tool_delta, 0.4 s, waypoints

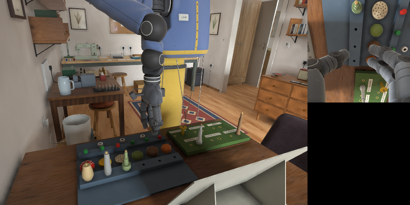R 1 352 641, 1 100 1, -38 -1 92, 39, tips 0 -32 177, 15 30 178, -15 30 178. Base. Camera 1293, 1 36 93, 100 -3 0

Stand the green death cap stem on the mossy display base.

R603485526500501500500t500500500i500500500m500500500 B500500500
